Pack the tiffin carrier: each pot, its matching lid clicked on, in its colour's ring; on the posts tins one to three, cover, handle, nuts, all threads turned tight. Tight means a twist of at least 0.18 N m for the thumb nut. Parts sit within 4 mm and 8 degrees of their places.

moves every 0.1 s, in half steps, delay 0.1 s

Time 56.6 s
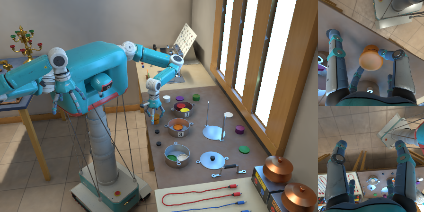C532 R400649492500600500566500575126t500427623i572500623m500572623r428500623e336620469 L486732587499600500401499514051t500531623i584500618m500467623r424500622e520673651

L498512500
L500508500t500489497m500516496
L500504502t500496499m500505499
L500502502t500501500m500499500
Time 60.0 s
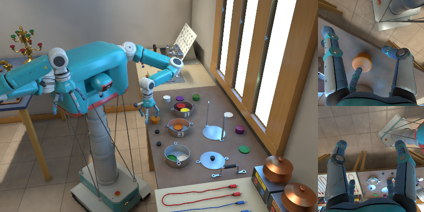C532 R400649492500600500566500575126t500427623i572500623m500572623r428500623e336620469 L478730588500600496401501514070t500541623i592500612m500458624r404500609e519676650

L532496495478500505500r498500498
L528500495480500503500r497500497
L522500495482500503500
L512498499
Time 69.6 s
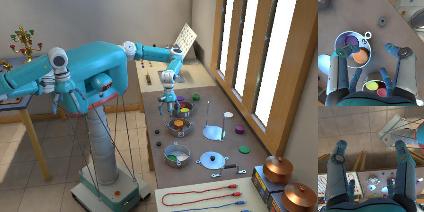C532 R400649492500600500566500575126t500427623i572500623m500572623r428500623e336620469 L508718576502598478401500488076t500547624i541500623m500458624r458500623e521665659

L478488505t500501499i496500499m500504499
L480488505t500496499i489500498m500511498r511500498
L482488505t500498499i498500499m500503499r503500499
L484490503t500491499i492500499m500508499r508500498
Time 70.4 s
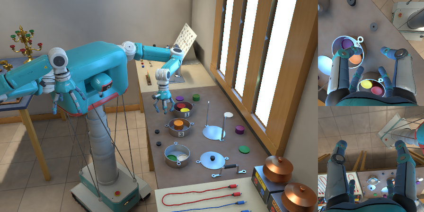C532 R400649492500600500566500575126t500427623i572500623m500572623r428500623e336620469 L501715578502598479401500488061t500538623i536500623m500464623r463500623e522664659

L488492503
Li501500500
hold
hold
B503500500
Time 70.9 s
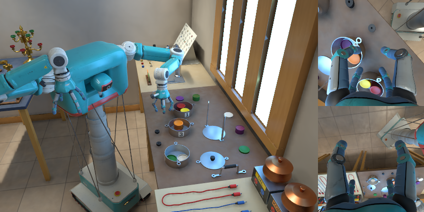C532 R400649492500600500566500575126t500427623i572500623m500572623r428500623e336620469 L499714578502598478401500488063t500538623i538500623m500462623r462500623e522664658

B513500500
B526500500
B538500499
B549500499
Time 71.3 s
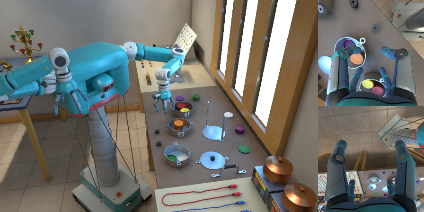C532 R404648488500600500566500575126t500427623i572500623m500572623r428500623e341620465 L503714575502598478401500488063t500538623i538500623m500462623r462500623e526664654

B556500499
B559500498
B560500498
B557500498
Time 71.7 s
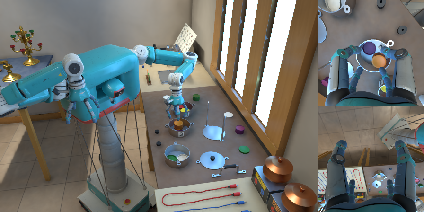C532 R422649472500600500566500575126t500427623i572500623m500572623r428500623e358620449 L521714559502598479401500488063t500538623i538500623m500462623r462500623e544664639

B550500498
B540500499
B527499499
B514499500
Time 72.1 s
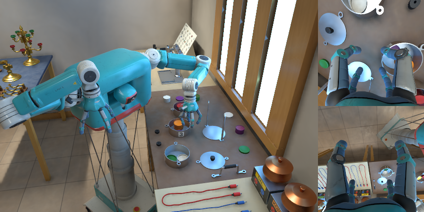C532 R438649457499600500567500575126t500427623i572500623m500572623r428500623e374620435 L538715544502598479401499489063t500538623i538500623m500462623r462500623e560664624

hold
hold
hold
hold
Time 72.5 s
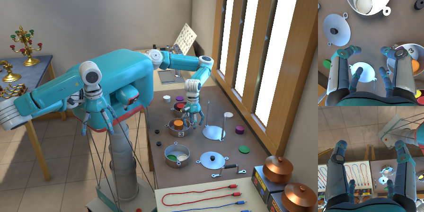C532 R439648456500600500567500574126t500427623i572500623m500572623r428500623e376620433 L539714542502598478401500489063t500538623i538500623m500462623r462500623e563664621

L522484507500492498500 B500500500
L543468516500484496500
L565458521500478494500
L579450524502472492500
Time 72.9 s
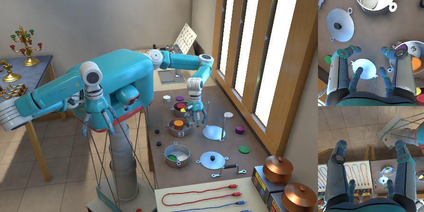C532 R440649455500600500567500574126t500427623i572500623m500572623r428500623e376620433 L545711543504598479401501483063t500538623i538500623m500462623r462500623e563661624

L585446524502470492500
L587444522502472492500
R498496502 L585446522502472494500
L585450522502470494500
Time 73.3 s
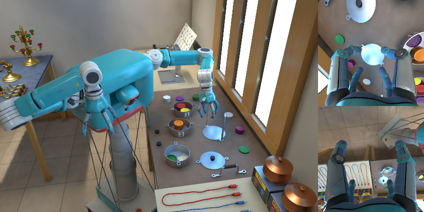C532 R440649456500600500567500574126t500427623i572500623m500572623r428500623e376620433 L563701548514597483407507463063t500538623i538500623m500462623r462500623e563652629

L585474528504468492500
L582504536504468492500
L572540541504470492500
R498498502 L560564539504474494500
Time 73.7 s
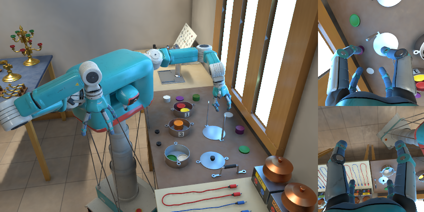C532 R440648456500600500567500574126t500427623i572500623m500572623r428500623e376619433 L582696554522597490419512442063t500538623i538500623m500462623r462500623e562649632

L557576527504478494500
L559580513504478494500
L558580505504478496500
L556578500504480496500
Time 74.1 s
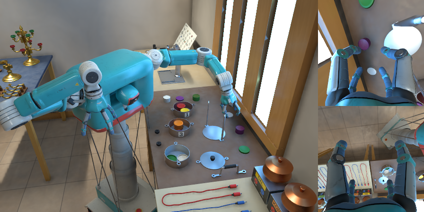C532 R440648456500600500567500574126t500427623i572500623m500572623r428500623e376620433 L596712560527596498432517429063t500538623i538500623m500462623r462500623e562655631

L544562498502486496500
L530544497502490498500
L516522499500494498500
hold
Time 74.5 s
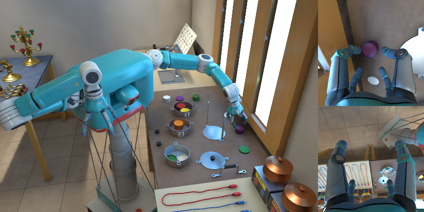C532 R440648456500600500567500574126t500427623i572500623m500572623r428500623e376620433 L606726560528596504441520422063t500538623i538500623m500462623r462500623e562663624

hold
hold
hold
hold
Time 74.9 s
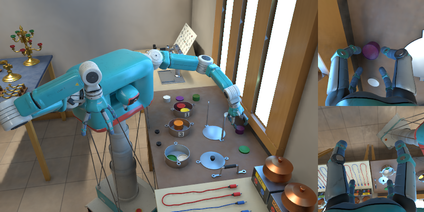C532 R440648456500600500567500574126t500427623i572500623m500572623r428500623e376620433 L607727560529596503442520421063t500538623i538500623m500462623r462500623e562663624

L510512498
L520528495
R500498500 L516536497
L506536500t500495500i496500500m500504500r504500500
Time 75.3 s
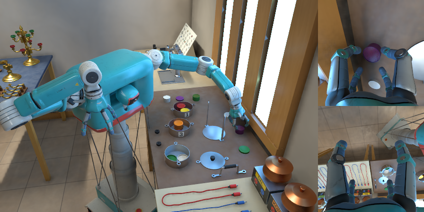C532 R440648456500600500567500574126t500427623i572500623m500572623r428500623e376620433 L609731559529596503442520421063t500538623i538500623m500462623r462500623e562665622

L500530502i495500500m500505500r505500500
L500520502t500494500i495500500m500505500r505500500
L500510500t500494500i495500500m500505500r505500500
Lt500494500i495500500m500505500r505500500
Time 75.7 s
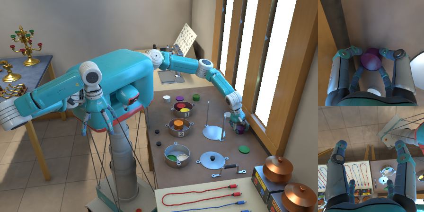C532 R440648456500600500567500574126t500427623i572500623m500572623r428500623e376620433 L610738559529596503442520421054t500533623i534500623m500466623r466500623e562669620

Lt500494500i495500500m500505500r505500500
Lt500499500i495500500m500500499r500500499
Lt500496498i495500498m500506498r505500498
Lt500491496i489500496m500512496r512500496
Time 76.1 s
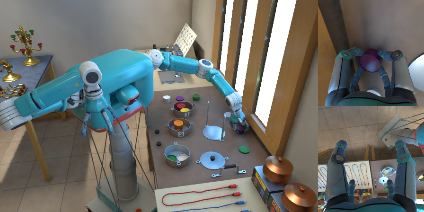C532 R440648456500600500567500574126t500427623i572500623m500572623r428500623e376620433 L610738559529596503442520421048t500529624i530500624m500468624r468500623e562669620

Lt500487495i484500494m500518494r518500494
Lm500518494r518500494
hold
hold
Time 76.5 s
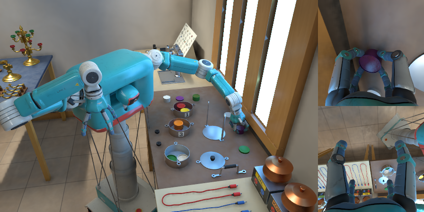C532 R440648456500600500567500574126t500427623i572500623m500572623r428500623e376620433 L610738559529596503442520421045t500528623i529500622m500469622r470500623e562669620

L488488499
L474482499
L460486498
L456494500
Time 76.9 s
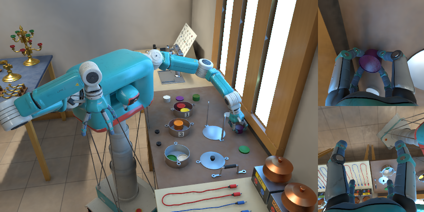C532 R440648455500600500567500574126t500427623i572500623m500572623r428500623e376620433 L608737559529596503442521421045t500528623i529500622m500469622r470500623e562668621

L468504501
L482512499t500491497i489500496m500513496r513500496
Lt500497499i496500499m500504499r504500499
Lt500501500i501500500m500499500r499500500
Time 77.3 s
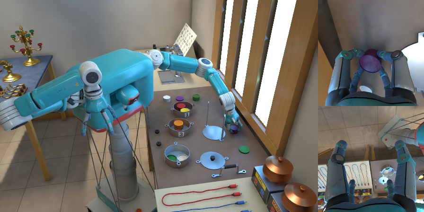C532 R440648456500600500567500574126t500427623i572500623m500572623r428500623e376620433 L601737559529596503442521421045t500528623i529500622m500469622r470500623e561669623

Lt500502500i502500500m500498500r498500500
Lt500503500i503500500m500497500r497500500
Lt500504500i504500500m500496500r496500500
Lt500508500i507500500m500494500r494500500
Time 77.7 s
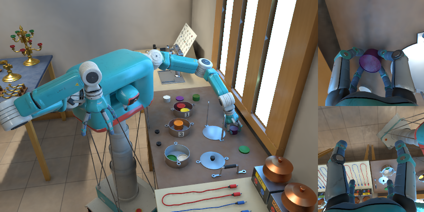C532 R440648456500600500567500574126t500427623i572500623m500572623r428500623e376620433 L601738559529596503442520421050t500530623i531500623m500467623r467500623e561669623

Lm500496500r496500500
L498498502
hold
hold
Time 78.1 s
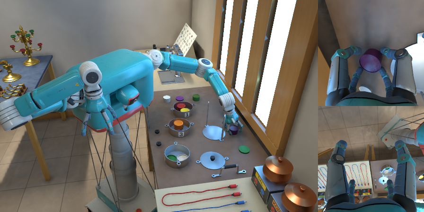C532 R440648456500600500567500574126t500427623i572500623m500572623r428500623e376620433 L601738559529596503442520421062t500538623i537500623m500462623r463500623e561669623

hold
hold
hold
L500476500
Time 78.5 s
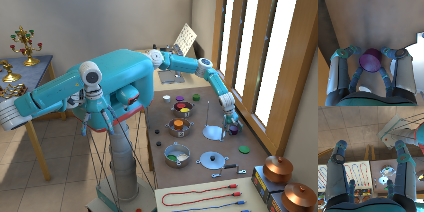C532 R440648456500600500567500574126t500427623i572500623m500572623r428500623e376620433 L600738559529596503442520421063t500538623i538500623m500462623r462500623e561669623

L498452502
L490436510
L479434519
L477442521
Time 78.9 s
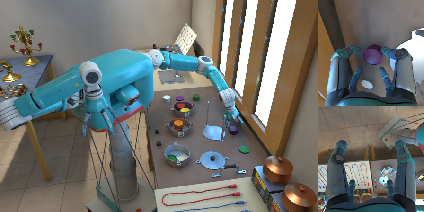C532 R440648455500600500567500574126t500427623i572500623m500572623r428500623e376620433 L600732559529596503442521421063t500538623i538500623m500462623r462500623e562665625

L481456519
L490476510
L496492504
hold
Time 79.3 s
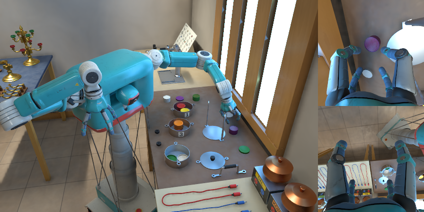C532 R440648456500600500567500574126t500427623i572500623m500572623r428500623e376620433 L596721563529596503442520421063t500538623i538500623m500462623r462500623e562659631

hold
Lt500502501i503500501m500498501r496500501
Lt500510503i515500502m500490503r484500502
Lt500522503i533500500m500478503r466500499
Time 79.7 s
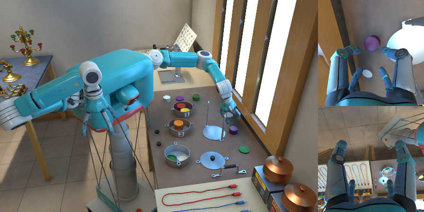C532 R440648456500600500567500574126t500427623i572500623m500572623r428500623e376620433 L596721563529596503442520421064t500539623i538500623m500461623r462500623e562659631

Lt500526500i545500492m500471500r455500491
Lt500522497i541500486m500475497r459500486
Lt500514497i523500488m500485497r478500490
Li511500492r489500493
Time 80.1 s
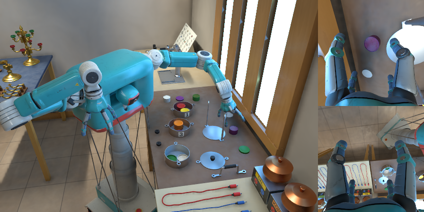C532 R440648456500600500567500574126t500427623i572500623m500572623r428500623e376620433 L596721563529596503442520421111t500562626i576500622m500438626r425500621e562659631

Li508500494r493500494
Li505500496
L498496504500496500500t500490500i504500497m500508500
L493496512500492502500t500488500m500512500
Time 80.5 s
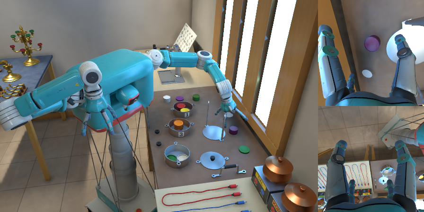C532 R440648456500600500567500574126t500427623i572500623m500572623r428500623e376620433 L596721563529596503442520421126t500572623i595500610m500427623r406500610e562659631

L491496520500488504500t500489500m500511500
L491496522500486504500t500492499m500510499
L491496520500484504500t500494500m500511500
L493496520498484504500t500495500m500511500
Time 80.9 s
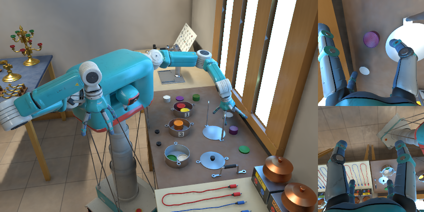C532 R440648456500600500567500574126t500427623i572500623m500572623r428500623e376620433 L595721566527596505447519418107t500560624i597500608m500439624r404500609e561658633

L493496524498484504500t500495500m500512500
L489496528498482504500t500494500m500511500
L487496529498478506500t500493500m500504500
L487496531498478506500t500492500m500504500
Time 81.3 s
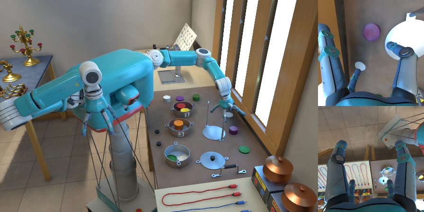C532 R440648456500600500567500574126t500427623i572500623m500572623r428500623e376620433 L593720571523597507459517411084t500552623i596500608m500454623r404500609e560657636

L489496532498478506500t500492500
L489496532498478506500t500502500m500506499
L489496528498480504500t500498500m500501500
L489496522498484504500t500496499m500504499
